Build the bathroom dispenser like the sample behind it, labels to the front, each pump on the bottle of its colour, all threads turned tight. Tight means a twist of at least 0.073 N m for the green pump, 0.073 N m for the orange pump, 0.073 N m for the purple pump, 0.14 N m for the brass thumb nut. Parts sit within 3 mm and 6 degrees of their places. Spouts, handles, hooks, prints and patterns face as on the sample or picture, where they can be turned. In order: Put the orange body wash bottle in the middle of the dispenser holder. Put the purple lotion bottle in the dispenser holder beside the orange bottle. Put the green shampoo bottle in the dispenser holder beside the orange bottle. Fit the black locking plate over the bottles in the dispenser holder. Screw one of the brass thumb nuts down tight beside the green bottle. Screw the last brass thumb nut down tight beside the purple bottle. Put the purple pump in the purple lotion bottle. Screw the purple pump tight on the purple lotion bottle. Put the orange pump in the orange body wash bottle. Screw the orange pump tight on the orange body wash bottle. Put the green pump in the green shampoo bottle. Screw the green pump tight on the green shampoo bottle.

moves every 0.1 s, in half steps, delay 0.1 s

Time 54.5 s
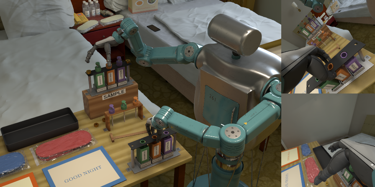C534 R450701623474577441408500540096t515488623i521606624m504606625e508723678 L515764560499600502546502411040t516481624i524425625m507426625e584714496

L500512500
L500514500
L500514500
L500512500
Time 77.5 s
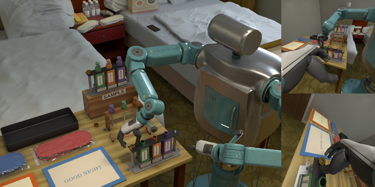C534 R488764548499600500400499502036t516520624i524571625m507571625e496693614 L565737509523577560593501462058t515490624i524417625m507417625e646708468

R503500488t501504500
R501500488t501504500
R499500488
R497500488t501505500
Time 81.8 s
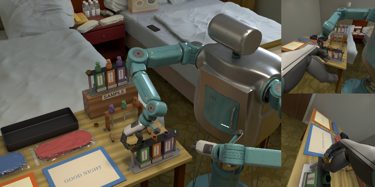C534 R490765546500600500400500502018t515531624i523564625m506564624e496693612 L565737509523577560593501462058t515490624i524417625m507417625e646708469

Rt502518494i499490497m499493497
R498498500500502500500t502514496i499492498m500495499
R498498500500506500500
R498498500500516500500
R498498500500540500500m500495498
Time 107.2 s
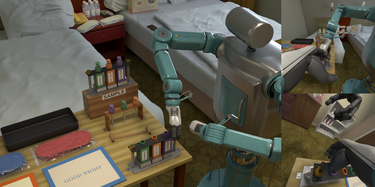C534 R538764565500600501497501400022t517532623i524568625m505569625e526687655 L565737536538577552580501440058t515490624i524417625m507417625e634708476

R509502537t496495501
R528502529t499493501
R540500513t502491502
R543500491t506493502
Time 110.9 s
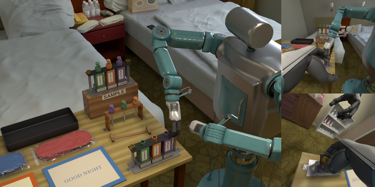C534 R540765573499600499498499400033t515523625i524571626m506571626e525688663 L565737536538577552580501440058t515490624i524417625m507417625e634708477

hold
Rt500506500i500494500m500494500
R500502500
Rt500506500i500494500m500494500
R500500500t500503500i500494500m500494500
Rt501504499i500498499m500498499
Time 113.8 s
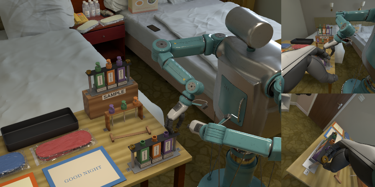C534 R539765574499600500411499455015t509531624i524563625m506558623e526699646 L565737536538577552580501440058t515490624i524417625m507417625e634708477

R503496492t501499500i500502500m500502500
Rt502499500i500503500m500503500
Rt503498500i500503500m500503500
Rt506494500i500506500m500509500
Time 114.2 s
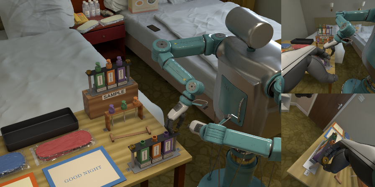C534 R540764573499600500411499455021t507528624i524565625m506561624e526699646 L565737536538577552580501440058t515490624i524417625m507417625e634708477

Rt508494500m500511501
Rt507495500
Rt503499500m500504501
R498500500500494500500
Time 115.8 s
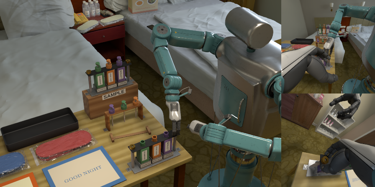C534 R540764573499600500498499400033t516522624i524571625m507571625e526685661 L565737536538577552580501440058t515490624i524417625m507417625e634708476

hold
R500502500t500505500i500496500m500495500
Rt500506500i500490500m500490500
Rt499506500m500495500
Rt499501500i500495500m500495500
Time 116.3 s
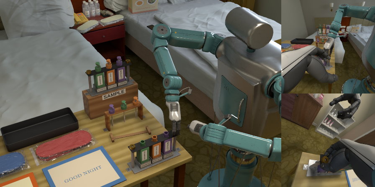C534 R540765573499600500498500400022t515527625i524563625m507564625e526685661 L565737536538577552580501440058t515490624i524417625m507417625e634708476

Rt500506498i499499499m500499499
Rt501515496i499495498m499494498
Rt502524492i498491497m499491496
R500498498t503525492i498489497m499490496
R500498498500504500500t503525491i498488496m500490496
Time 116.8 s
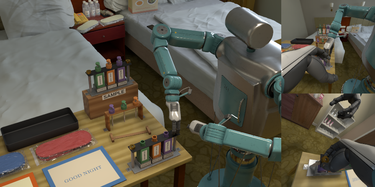C534 R540765573499600500498500400018t515530624i524563625m506561624e526685661 L565737536538577552580501440058t515490624i524417625m507417625e634708476

R500498498500510500500
R502498498500526500500i498487496m500492497
R502498498500542500500
R502498498498554500500
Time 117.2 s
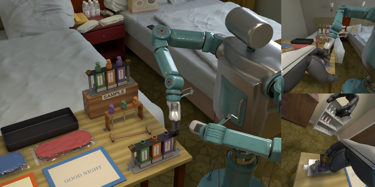C534 R540765573499600500481500402016t512530624i524563625m506560625e525689662 L565737536538577552580501440058t515490624i524417625m507417625e634708476

R500498498498560500500t506523492i498488496
R498498498498558500500t507521493i498490496m500492496
R496498498500554500500t508519494i498491497m500492496
R498498498500544500500t509518494e502508468
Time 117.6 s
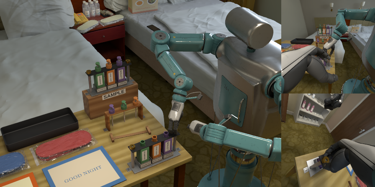C534 R540765573500600500444500417015t511530624i524562625m506559624e525695658 L565737536538577552580501440058t515490624i524417625m507417625e634708476

R502498496500534500500m500495498
R502498496500520500500t509518494i498492497
Rt510519494i498492497
hold
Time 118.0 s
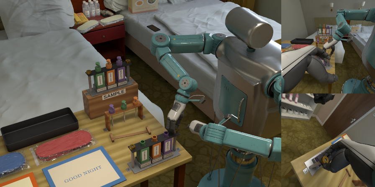C534 R540765573499600500432500427015t511530624i524561625m506559624e525695655 L565737536538577552580501440058t515490624i524417625m507417625e634708477

Rt512519494i498491497
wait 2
Rt506510498i499495499m500497499
Rt499500500i500499500m500501500
Rt500499500i500501500
R504498498t501499500i500502500m500502500
Rt502499500i500503500m500502500
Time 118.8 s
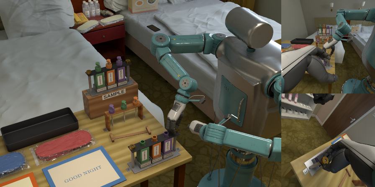C534 R540764573499600500431499427019t509527624i524562625m506561624e525695654 L565737536538577552580501440058t515490624i524417625m507417625e634708476

Rt501498500i500503500m500503500
Rt503495500i500506500m500508500
Rt505494500i500506500m500508501
Rt504497500
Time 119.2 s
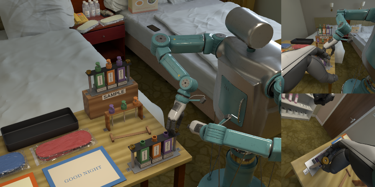C534 R540764573500600500432499427027t511524624i524567625m506566624e525695654 L565737536538577552580501440058t515490624i524417625m507417625e634708476

Rm500505501
R498500498500478500500t501501500m500505501
R498500498500440500500m500506501e499482540
R498502502502410500500m500506501
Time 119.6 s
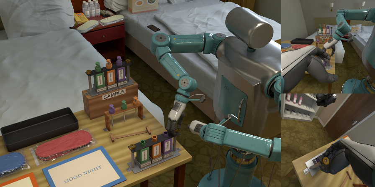C534 R540764573500600500446500416033t515523624i524570625m506571625e525694658 L565737536538577552580501440058t515490624i524417625m507417625e634708476

R500502504502400500500m500502501e505444528
R498500500498418500500m500499500e510428501
R496496497496456500500m500498500
hold
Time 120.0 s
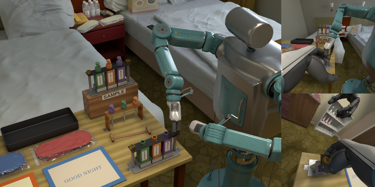C534 R540765573499600500496500400034t515523624i524570625m506572625e526685660 L565737536538577552580501440058t515490624i524417625m507417625e634708476

Rm500499500
R500502500
hold
hold
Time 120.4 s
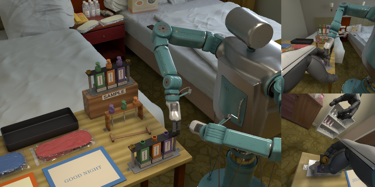C534 R540765573499600499498499400033t515523624i524570625m506571625e526683660 L565737536538577552580501440058t515490624i524417625m507417625e634708476

Rt500502500i500499500m500498500
R500502500t500507500i500493500m500492500
Rt500503500i500498500m500498500
R500500500t501507499i499498500m500497499
R500498500t501514496i499496498m500495497
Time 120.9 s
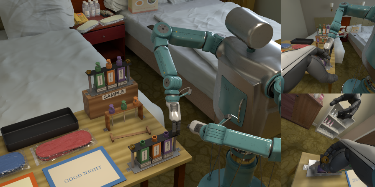C534 R540765573499600499498499400025t515526624i524567625m506567625e526683660 L565737536538577552580501440058t515490624i524417625m507417625e634708476

Rt502523493i498490497m500490496
Rt502522493
Rt503522493i499491498m499493498
R500496496500504500500i499490498m499493498
R500498496500510500500
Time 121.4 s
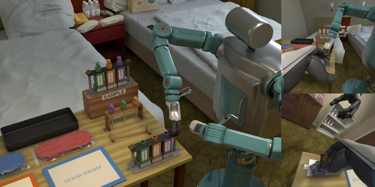C534 R540765573499600500498500400017t514530624i523564624m506562623e526683660 L565737536538577552580501440058t515490624i524417625m507417625e634708476

R502498498500526500500t504523492i498489497m500493498
R502498498500542500500t504524492
R502498496498554500500
R500498496498560500500
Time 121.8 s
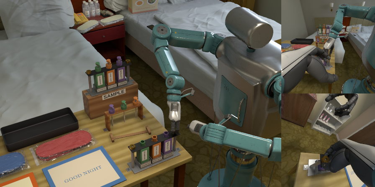C534 R540765573499600500477500403017t512530624i524563625m506561624e525688661 L565737536538577552580501440058t515490624i524417625m507417625e634708476

R498498496498560500500
R498498496498556500500t508524492
R500498496498544500500
R500498496500534500500t510523492
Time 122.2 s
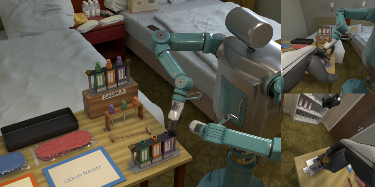C534 R540765573500600500441499419015t510531624i523562625m506560624e525693656 L565737536538577552580501440058t515490624i524417625m507417625e634708476

R500498496500520500500
hold
Rt512522492
hold
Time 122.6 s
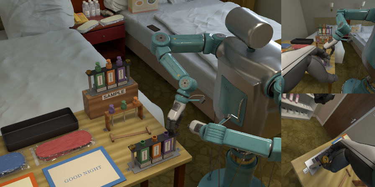C534 R540765574500600500432500427015t510532623i523563625m506560624e525694655 L565737536538577552580501440058t515490624i524417625m507417625e634708476

hold
Rt507511497i499495499m500497499
R501496494t499500500i500499500m500499500
Rt500499500i500501500m500501500
Rt501499500i500502500m500502500
R502498498t502499500i500503500m500503500
Rt502499500i500503500m500503500
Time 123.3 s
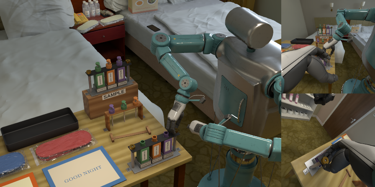C534 R540764573500600500432499427020t508528624i523564625m506561624e525694654 L565737536538577552580501440058t515490624i524417625m507417625e634708476

Rt504494500i500506500m500507500
Rt506494500m500507501
Rt506495500
Rt503499501m501506502
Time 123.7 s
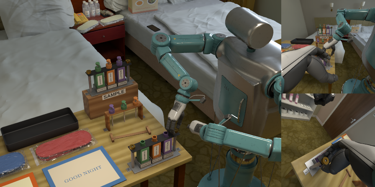C534 R540764573500600499432499427031t514522624i523570625m506566624e525694654 L566737536538577552580501440058t515490624i524417625m507417625e634708476

R498500500500480500500m501506502e500488514
R498502500500440500500t500501500m501507501
R498502502502412500500m500506501
R500502502502404500500m500502500e505452528
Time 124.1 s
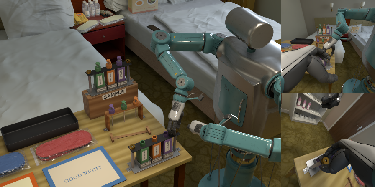C534 R540764573500600500454500411034t515523624i523570625m507572626e525692657 L565737536538577552580501440058t515490624i524417625m507417625e634708476

R500498498500418500500m500498500e510432501
R498498496498454500500
R496500498
hold
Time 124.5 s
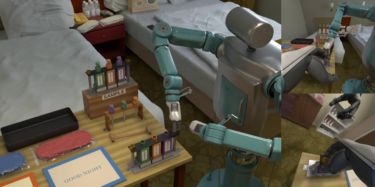C534 R540764573499600500498500400033t515523624i523570625m507571626e526682660 L566737536538577552580501440058t515490624i524417625m507417625e634708477

hold
hold
R502500502t500501501m500498500
R504502502500500498500t500506501i500494501m500492500
Rt500511500i500490501m500489500
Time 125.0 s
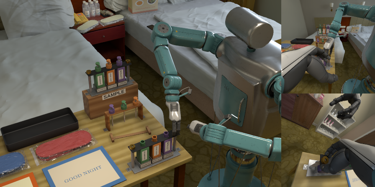C534 R540765573499600500498500400032t515523625i523570625m507570626e526682660 L565737536538577552580501440058t515490624i524417625m507417625e634708477

Rt500506499i500490500m500494499
R500500500t500501499m500495499
Rt501514496i499494498m499494497
Rt503526491i498489496m499489495
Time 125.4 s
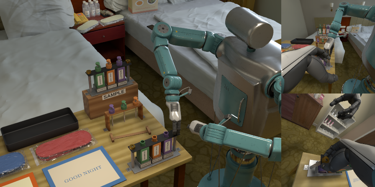C534 R540765573500600500498500400020t515528624i524562626m507562625e526683660 L565737536538577552580501440058t515490624i524417625m507417625e634708477

R500498502t503528491i498489496m499489495
R500498500500504500500i498489496m499488495
R500498500500510500500t502524491
R500500500500526500500t501523492m499489495
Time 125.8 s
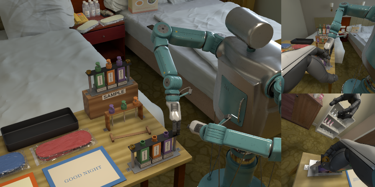C534 R540765573500600500496500400017t516530624i523562626m506562625e526683660 L565737536538577552580501440058t515490624i524417625m507417625e634708477

R500500500500542500500t502522492i499490496
R498498500500554500500t502521493i499491497m500489496e496528497
R498498500500560500500t504521493m500488495
R498498500498558500500t505522493i498490497
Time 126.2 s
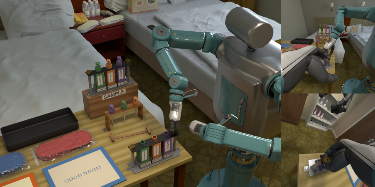C534 R541765573500600500466500406016t512531624i525561625m506563625e525688661 L565737536538577552580501440058t515490624i524417625m507417625e634708477

R498498500498554500500t507523492i497489496m500487494
R498498500500544500500t509525491i497488496m499486494e501508472
R496498500502534500500t511523492i497489496m499486494
R496498500502522502500
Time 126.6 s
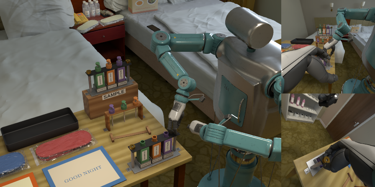C534 R541765573501600499435500424015t509532624i525560625m506563625e525692655 L565737536538577552580501440058t515490624i524417625m507417625e634708476

Rt513522492i497491496m500487494
hold
Rt514521493i497491497m500488495
R500498500500500498500i497489496m499490496
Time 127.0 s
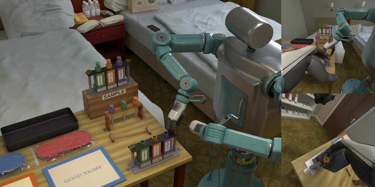C534 R540765573499600500431499427015t512531624i524562625m506561625e525693654 L565737536538577552580501440058t515490624i524417625m507417625e634708477

Rt511523492i497488496
hold
R504500498
hold
Rt506512497i499494498m500496498
R504498498t501500500i501500500m501500500
Rt500499500i500501500m500501500
Rt501499500i500502500m500501500
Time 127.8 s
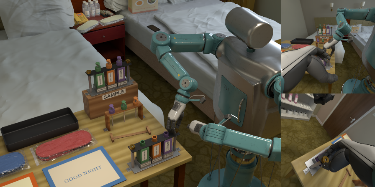C534 R540764573500600499431499427018t512529624i525563625m506561625e525693654 L565737536538577552580501440058t515490624i524417625m507417625e634708476

Rt501499500i499502500m499502500
R502500500t501498500i500503500m500503500
Rt502493500i500506500m500508500
Rt503494500m501508500
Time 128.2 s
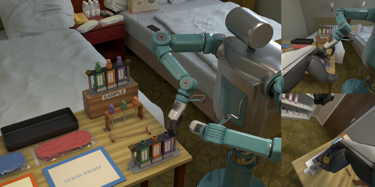C534 R540764573500600499431500427022t512527624i524565625m505563625e525692654 L565737536538577552580501440058t515490624i524417625m507417625e634708476

Rt502496500m501505500
R498500500500494500500t501500500m501504501
R498500500500462500500
R498500500500430500500m500503501e499478544
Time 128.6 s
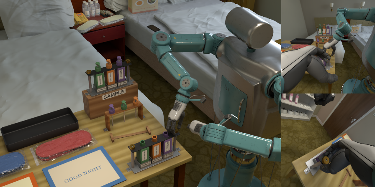C534 R541764573500600500435500424033t515522624i524570625m507570625e525692656 L566737536538577552580501440058t515490624i524417625m507417625e634708476

R498500500500434500500
R500500500498454500500m500500499
R502500498500468500500m500499500
R502500500500470500500m500499500
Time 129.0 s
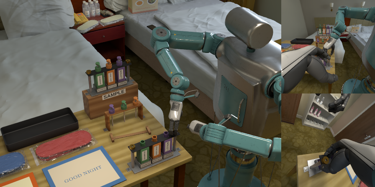C534 R540764573500600499468499405033t515523624i524570625m507572625e525689661 L565737536538577552580501440058t515490624i524417625m507417625e634708476

R502500500500472500500
R500502500500472500500e505472493
R500500500500476500500
R500500500500482500500
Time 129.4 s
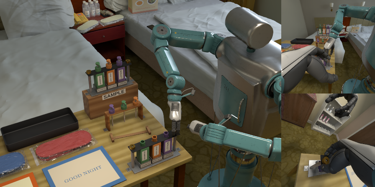C534 R541765573500600499488499401033t515523624i524570625m507571625e526685661 L565737536538577552580501440058t515490624i524417625m507417625e634708476

R500502500500490500500
hold
hold
hold
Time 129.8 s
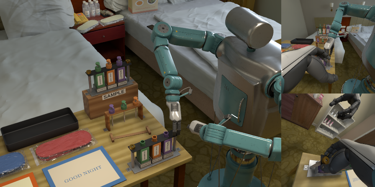C534 R540765573500600499497499400033t515523624i524570625m507571625e526682660 L565737536538577552580501440058t515490624i524417625m507417625e634708477

Rt500506500i500494500m500494500
Rt500512500i500489500m500488500
R502502500t500512500i500488500m500487500
Rt501502499i499500499m500500499
Rt502513495i498498498m499498497
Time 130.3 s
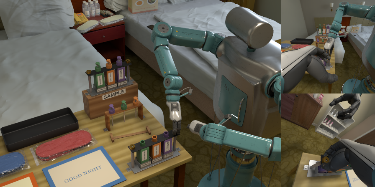C534 R541765573500600499497499400020t514527625i525562626m507562626e526682660 L565737536538577552580501440058t515490624i524417625m507417625e634708477

R500502500t503525490i498492496m499492494
Rt504531487i498487495m499488494
hold
Rt503530488i498485495m500486494
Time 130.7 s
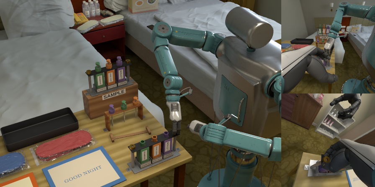C534 R541765573500600500497500400016t517531623i524562624m506563624e526682660 L565737536538577552580501440058t515490624i524417625m507417625e634708477

hold
Rt501530488
R500498498i497487495
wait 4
R500498498500502500500
R500498498500506500500t500530487
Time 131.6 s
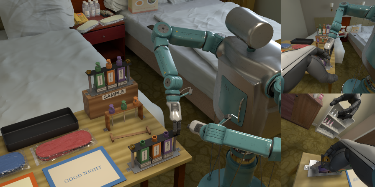C534 R541765573500600500497500400016t517531624i523561625m507562624e526682660 L565737536538577552580501440058t515490624i524417625m507417625e634708477

R500498498500516500500
R500498498500530500500
R500498498500542500500
R498498498500552500500
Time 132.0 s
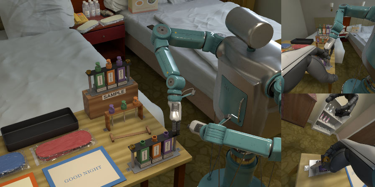C534 R541765573500600500477500403016t513531624i523561624m507563625e526687660 L565737536538577552580501440058t515490624i524417625m507417625e634708477

R496498498500554500500t503527489i499490496m498486494
R496498498500552500500t505529488i499489496m498484493e499516476
R494498499500544502500t507529488
R494498501500536502500t509529488i498491497m499482492
